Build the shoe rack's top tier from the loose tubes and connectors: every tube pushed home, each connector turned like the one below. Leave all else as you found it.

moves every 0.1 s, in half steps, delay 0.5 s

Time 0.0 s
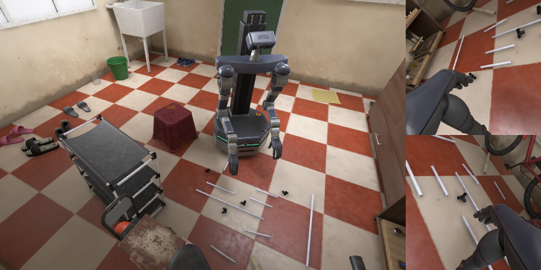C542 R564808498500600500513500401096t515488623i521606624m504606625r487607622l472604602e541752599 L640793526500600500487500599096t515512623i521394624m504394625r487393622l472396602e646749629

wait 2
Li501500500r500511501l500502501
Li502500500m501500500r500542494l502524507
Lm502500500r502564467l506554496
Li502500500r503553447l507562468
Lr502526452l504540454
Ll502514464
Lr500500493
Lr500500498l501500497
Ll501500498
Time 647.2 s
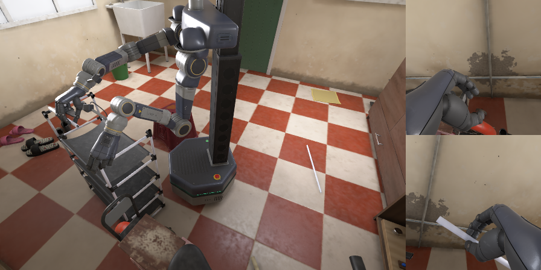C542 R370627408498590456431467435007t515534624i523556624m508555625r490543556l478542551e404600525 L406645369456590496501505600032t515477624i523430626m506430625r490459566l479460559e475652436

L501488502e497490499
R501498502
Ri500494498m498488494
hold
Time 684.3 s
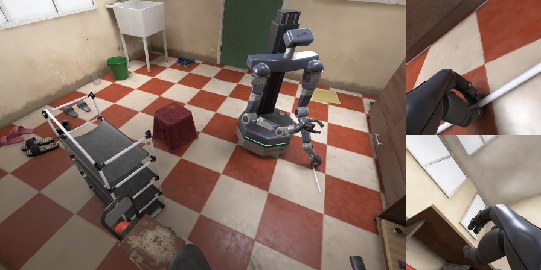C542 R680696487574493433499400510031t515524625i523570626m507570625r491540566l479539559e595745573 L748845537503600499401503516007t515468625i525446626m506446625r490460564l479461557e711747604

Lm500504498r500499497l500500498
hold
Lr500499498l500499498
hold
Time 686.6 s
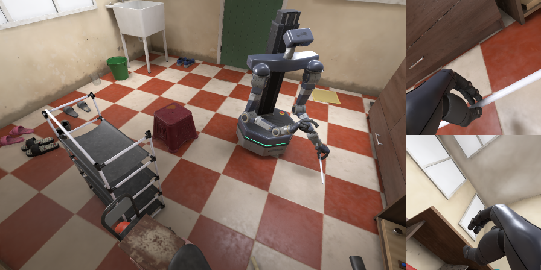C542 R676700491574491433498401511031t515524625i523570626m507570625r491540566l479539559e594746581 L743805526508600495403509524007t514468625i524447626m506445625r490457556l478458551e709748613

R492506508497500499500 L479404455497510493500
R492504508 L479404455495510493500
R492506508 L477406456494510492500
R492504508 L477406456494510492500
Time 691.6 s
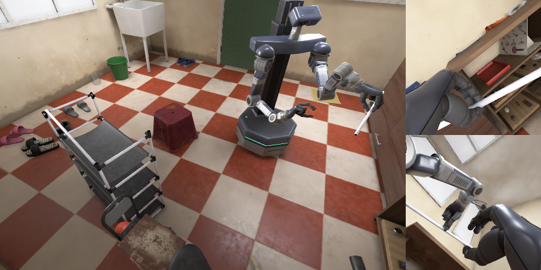C542 R665675499574486434494401514031t515524625i523570626m507570625r491540566l479539559e602717598 L714642463532588464433548557007t514468625i524447626m506446624r490457556l478458551e703667545

L500500500
hold
L499496503
hold
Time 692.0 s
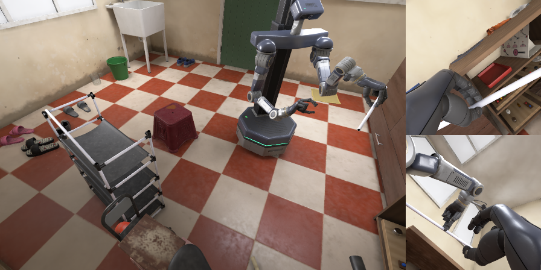C542 R665667499574487434494401514031t515524625i523570626m507570625r491540566l479539559e603708598 L714635463532588464433548557007t514468625i524447626m506446624r490457556l478458551e703660545

B502499497
B505498492
B510496484
B514494477
B519492470
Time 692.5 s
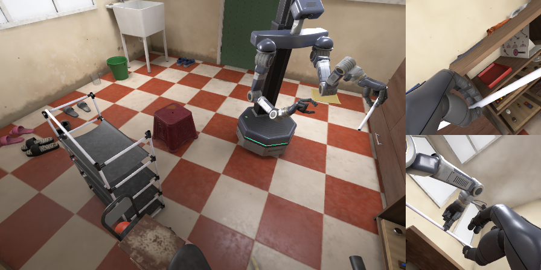C542 R665668499574487434494401514031t515524625i523570626m507570625r490540566l479539559e603707598 L714635462532588464433548557007t514468625i524447626m506446624r490457556l478458551e703660545

B523490464
B526488458
B529486452
B533485446
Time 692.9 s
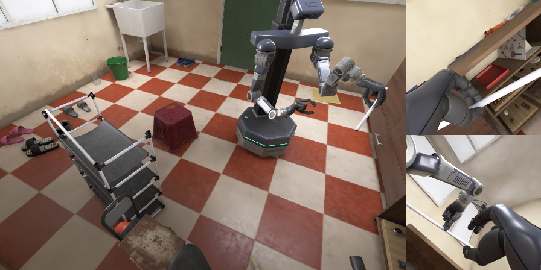C542 R662667497572486432495401514031t515524625i523570626m507570625r491540566l479539559e602707597 L710635459531588463434548558007t514468625i524447626m506446624r490457556l478458551e701660542

B536483440
B539481435
B542480431
B544479428
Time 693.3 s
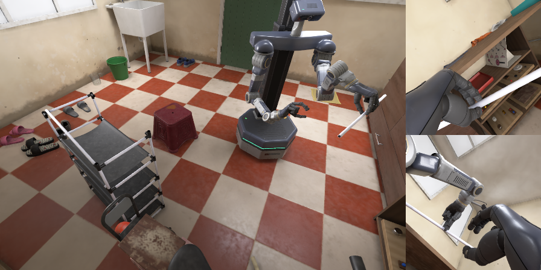C542 R646668486565487425496401514031t515524625i523570626m507570625r491540566l479539559e597707592 L689635443527588460441548565007t514468625i524447626m506446624r490457556l478458551e689659527

B545478425
B547476422
B548476419
R499498503 B549475418
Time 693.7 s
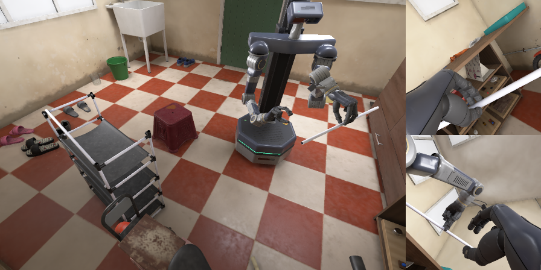C542 R616668473550487414499401515031t515524625i523570626m507570625r491540566l479539559e587707586 L652635423519588456454548575007t514468625i524447626m506446624r490457556l478458551e666659505

B550475417
B551475417
B550475417
B549475418
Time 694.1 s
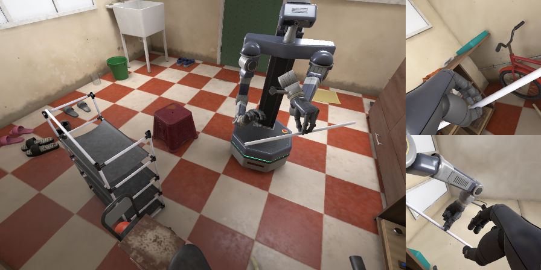C542 R576667464529487405502401515031t515524625i523570626m507570625r491540566l479539559e574707581 L600635407509588453472548583007t514468625i524447626m506446624r490457556l478458551e632659484

B548476419
B547477421
B546478424
B544479427
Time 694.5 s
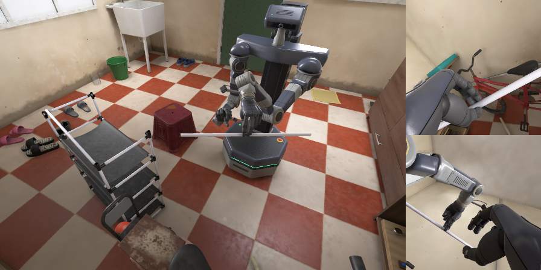C542 R537667464508487401505401514031t515524625i523570626m507570625r491540566l479539559e558707579 L547635404498588452491548587007t514468625i524447626m506446624r490457556l478458551e590659470

B542480431
B539481436
B536483440
B533484445
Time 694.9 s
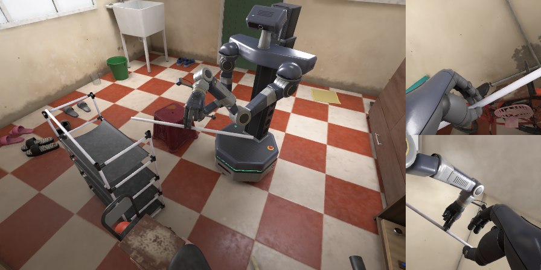C542 R488667477480487403509401512031t515524625i523570626m507570625r491540566l479539559e543707581 L481635416485588454515548587007t514468625i524447626m506446624r490457556l478458551e547659467

B530486451
B526488457
B522490463
B518492470
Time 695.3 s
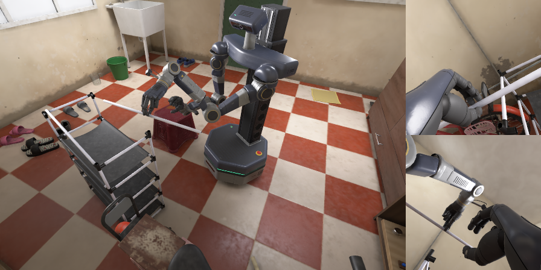C542 R455667495460487409511401510031t515524625i523570626m507570625r491540566l479539559e530707585 L435635437476588459533548581007t514468625i524447626m506446624r490457556l478458551e510659473

B514494477
B510496484
B506498491
hold
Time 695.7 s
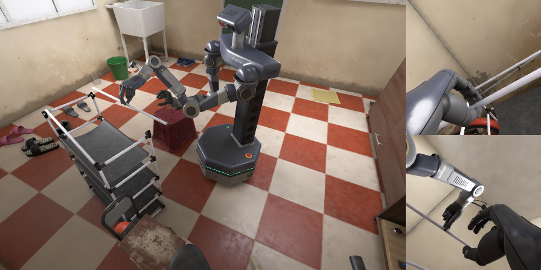C542 R434667513446487417512401508031t515524625i523570626m507570625r490540566l479539559e522707590 L405635459470588463546548575007t514468625i524447626m506446624r490457556l478458551e485659483

hold
R503498462 L479512511502498504500
R502498423 L453526522504498505500t500488497m500504499
R502502408 L445534528504498505500
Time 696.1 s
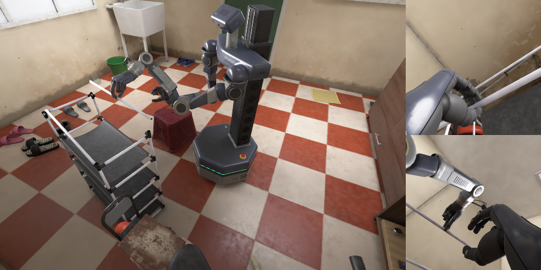C542 R425667522441487421513401507031t515524625i523570626m507570625r491540566l479539559e518707593 L393635470467588465551548572007t514468625i524447626m506446624r490457556l478458551e474659489

R504500407 L450532526504496505500
R505498409500498500500 L461532521502496506500
R505498409 L471532514502498506500
R505500409 L482538510
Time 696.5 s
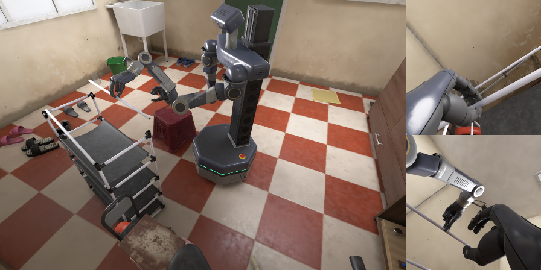C542 R424667520440486421513401507031t515524625i523570626m507570625r491540566l479539559e516707595 L390636472466587466550548572007t514468625i524447626m506446624r490457556l478458551e473659490

R505498409 L492538506t503489497m500505497
R505498409 L497536503
R505498411502500499500 L502532499
R503498416 L502528499
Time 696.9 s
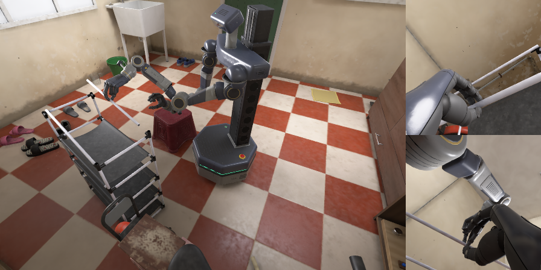C542 R425667500441487420513401507031t515524625i523570626m507570625r490540566l479539559e498705598 L378643478464587467547547574007t513468625i524447626m506445626r490457556l478458551e471655494

R499498422 L502520499
R494498435500498500500 L503516501
R491496447 L503514501
R485494459 L503512501
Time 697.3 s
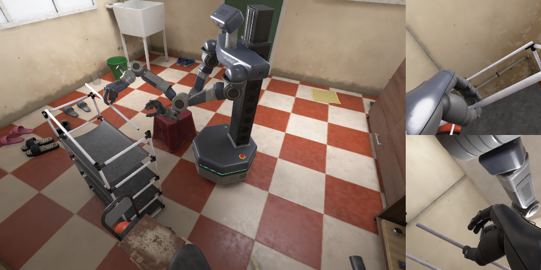C542 R425667480441486420513401507031t515524625i523570626m507570625r490540566l479539559e485702587 L375652479463587468546547575007t514468625i524447626m506445625r490457556l478458551e472658495

R483494470 L502512499
R489496485 L502506499
hold
hold
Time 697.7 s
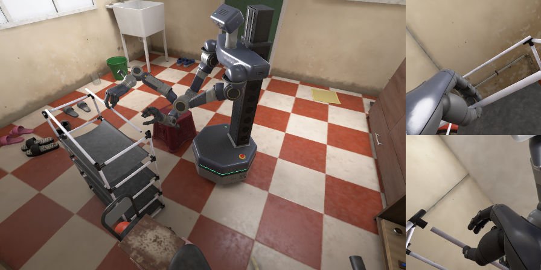C542 R425667464441487420513401507031t515524625i523570626m507570625r490540566l479539559e478696573 L375657479463587468546547575007t514468625i524447626m506445625r490457556l478458551e474661494

L503498501
hold
hold
L501498502
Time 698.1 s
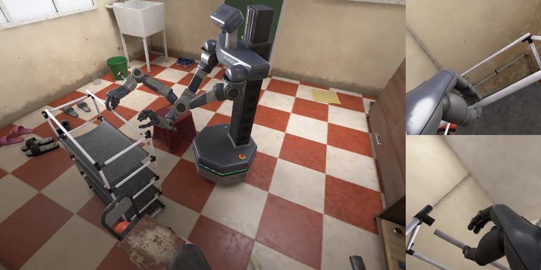C542 R421666456442487420513401507031t515524625i523570626m507570625r491540566l479539559e475692566 L375660479463587468546547575007t514468625i524447626m506445625r490457556l478458551e474663494

R501498502
hold
R501500502
hold
hold
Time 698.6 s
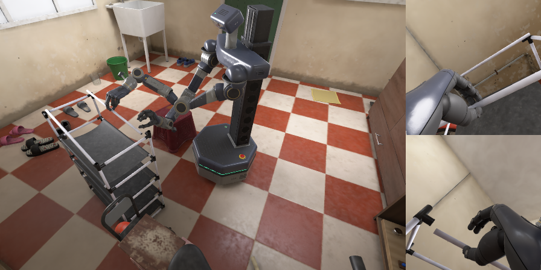C542 R421666456442487420512401507031t515524625i523570626m507570625r491540566l479539559e475692566 L375660479463587468546547575007t514468625i524447626m506445625r490457556l478458551e474663494

R498496494 L501496502
R493496488 L503494501
R492494486 L503494503500494500500
R494496487 L505496502500490500500
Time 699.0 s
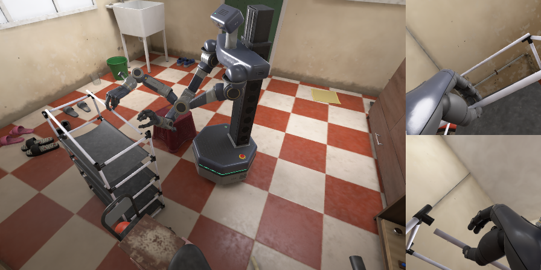C542 R421667456442487420512401507031t515524625i523570626m507570625r491540566l479539559e475692566 L375660479463587468546547575007t514468625i524447626m506445625r490457556l478458551e474663494

R494496487 L504498505500492500500
R493498490 L503500503
R493496490 L503502501
R494498492 L502504499
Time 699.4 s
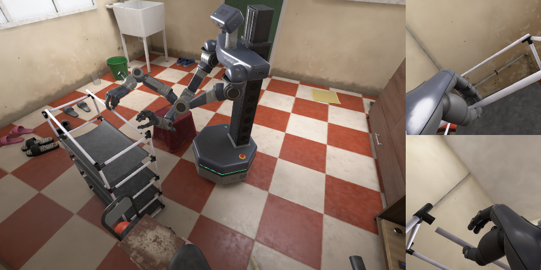C542 R420666454442487420512401507031t515524625i523570626m507570625r491540566l479539559e474691565 L375659479463587467546547575007t514468625i524447626m506445625r490457556l478458551e474663494

hold
R500498500
hold
hold
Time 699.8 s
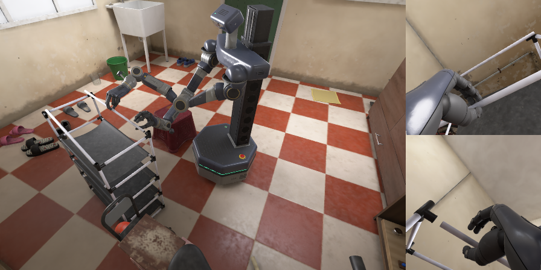C542 R418666451442487420513401507031t515524625i523570626m507570625r490540566l479539559e473688561 L376660480465587466542547577007t514468625i524447626m506445625r490457556l478458551e473660496

R502500499t500506500i500494500m500495500
R501500497
Rt500506499i500494499
Rt500505500i500493500m500495500
R501500502t500504500m500495500
Rt500503500i500495500m500495500
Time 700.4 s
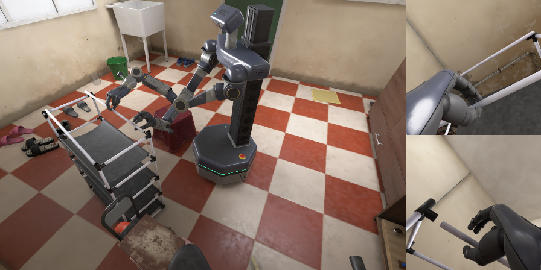C542 R417666450442487420512401507031t515524625i523570626m507570625r490540566l479539559e472687560 L376660480465587466542547577007t514468625i524447626m506445625r490457556l478458551e474661496

Rt500505500i500495500m500495500 Lt503488497m499505498
Rt500505500m500495500
Rt501506498i500496499m500498499
Rt502519493i498490496m499493496r500500498l500500498
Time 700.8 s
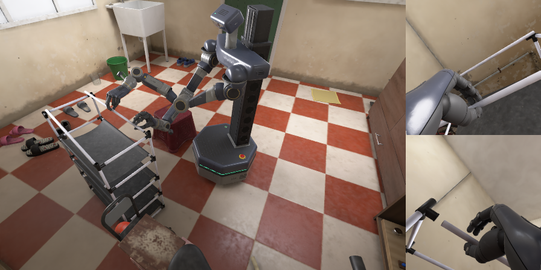C542 R417666450442487420513401507020t515530624i523563625m507565625r490540566l479539559e472686559 L376660480465587466542547577007t514468625i524447626m506445625r490457556l478458551e474661496

Rt503528487i497485493m499489493r500500497
Rt503524490i497487494m499490495l501500497
Rt503524490i497486494m499490495r500500497
Rt503524490r500500497l501501497
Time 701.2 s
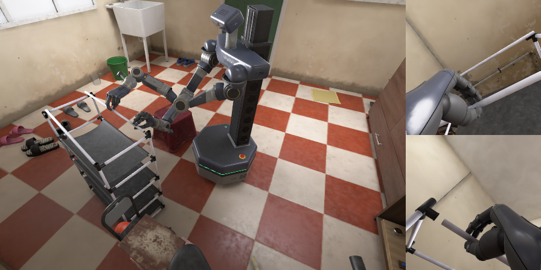C542 R417666450442487420512401507010t515533625i524558626m507559625r490540566l479539559e472686559 L376660480465587466542547577007t514468625i524447626m506445625r490457556l478458551e474661496

Ri498485494m499489495
Rr499500497l500500498
Rm500490496r499500497l500500498 Lt502491497i499504498m500504498
Lt501497499i500501499m500501499
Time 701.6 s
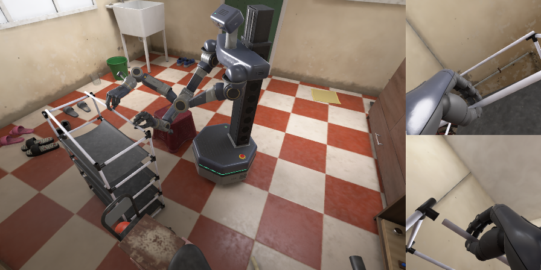C542 R417666450442487420512401507007t515536624i523557625m506558624r491540563l479539557e472686559 L376660480465587466542547577007t514468625i524447626m506445625r490457556l478458551e474661496

Rt502523491i497486495r500501497l500501498 Lt500501500i500499500m500499500
Lt500502500i500498500m500498500
Rt502521492i497487495m499491496 Lt500503500i500497500m500497500
Rt502520492i497488495m499492496r500501499l500501499 Lt500504500i500496500m500496500
Rt502519493m499493497r500502499 Lt501510500i500485500m500488500r500502504l500502504
Lt501506500m500488501r500501503l500501503
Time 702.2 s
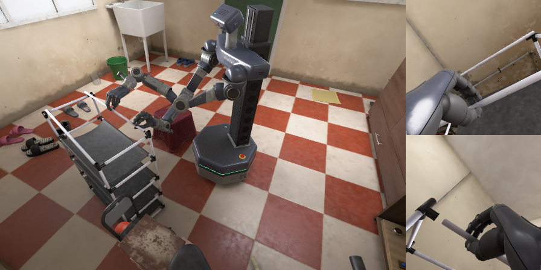C542 R417666450442487420512401507007t515535624i524557625m506557625r490540559l479540553e472686559 L376660480465587466542547577008t514469625i524446626m506445625r490457556l478458551e474661496

Rt502518493 Lr500502506l501502506
Rt502519493 Lm500496500r500501503l500500503
Lt500499500r500500502l500500503
Lr500502503l500500502
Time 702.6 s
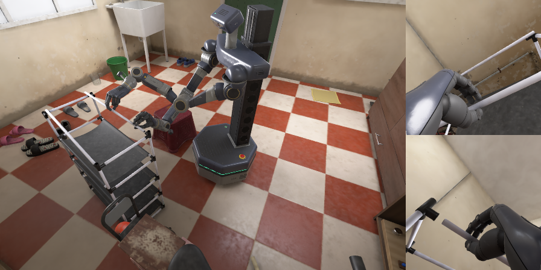C542 R417666450442487420512401507007t515535624i524557626m506557625r490541557l479541552e472686559 L376660480465587466542547577014t514472625i524444626m506442625r490457556l478458551e474661496

Rt502520492 Lr500502503
Lr500501503
Lr500500502l501500501
hold
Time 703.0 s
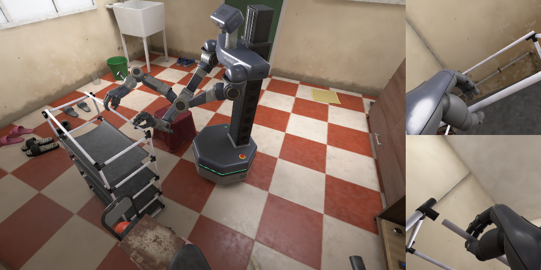C542 R417666450442487420512401507007t515535624i523557626m506557625r490543556l478542551e472686559 L376660480465587466542547577032t515477625i524430626m506430625r490459562l478460556e474661496

Rt502521492i498487495m500492497
Rt502522492 L503496501l500501501
L507486506
L515472509
Rt502521492 L526456504
Rt502520493i497488495m499493497 L536444493503500503500
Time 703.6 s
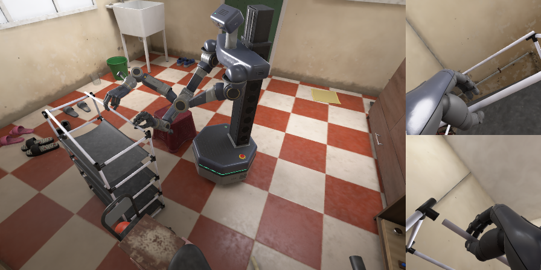C542 R417666450442487420512401507007t515535624i523557626m506557625r490543556l478542551e472686559 L376660480465587466542547577032t515477625i524430626m506430625r490460565l479460559e474661496

Rt501519493 L546450470513504510500
Rt501518493m500494497 L552460448522510517500
Ri498489496 L557470425527512521500
L560474416525512524500
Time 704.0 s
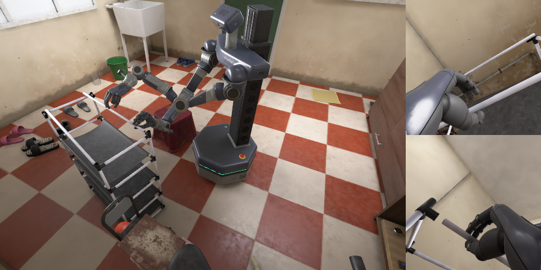C542 R417666450442487420512401507007t515535624i524557626m506557625r490543556l478542551e472686559 L378656481465587466542547577032t515477625i524430626m506430625r490460566l478461559e473660496

L559478414525510522500
Rt502520493i498488495m499493497 L558480417527510521500
L558486423527512521500
L557492430525512522500
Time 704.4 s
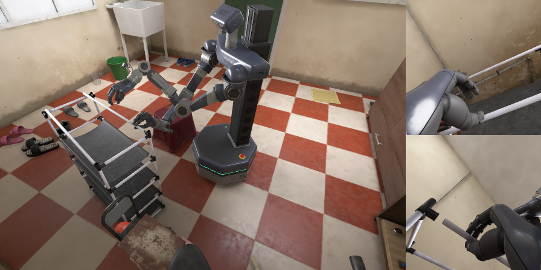C542 R417666450442487420512401507007t515535624i523557625m506557625r490543556l478542551e472686559 L387646473456587478542542580032t515477625i524430626m506430625r490460566l478461559e476666491

L556502437525512522500
L556510443527512521500
L555512446527510521500
L557514450527510521500
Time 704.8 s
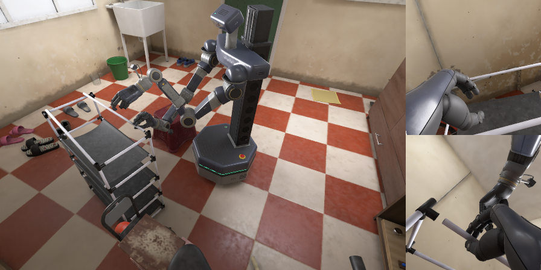C542 R417666450442487420512401507007t515535624i523557626m507557625r490543556l478542551e472686559 L400642455440580499543533584032t515477625i524430626m506430625r490460566l478461559e482676482

L556516452527512521500
L555518450525512522500
L553518451525512524500
L554516453527512523500
